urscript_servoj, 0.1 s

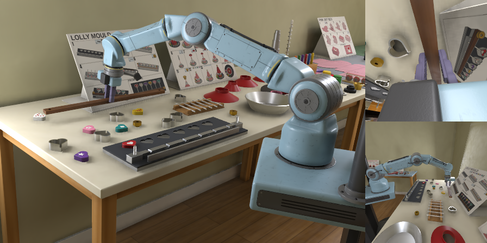R joints 24 68 18 47 -36 74 -86, 742 -212 841, 8 2 -100, 81 -59 6, 23. Torso joints 491. Base. Camera 145 1149 1303, 22 -91 -34, -96 -26 7
servoj([0.4226, 1.1787, 0.3099, 0.8236, -0.6340, 1.2898, -1.4951])
rq_move(174)
set_torso([0.491])
set_base([0.000, 0.000, 0.0000])

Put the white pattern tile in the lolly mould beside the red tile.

servoj([0.3783, 1.1177, 0.2524, 0.8907, -0.6303, 1.2053, -1.2821])
rq_move(255)
set_base([0.000, 0.000, -0.0002])
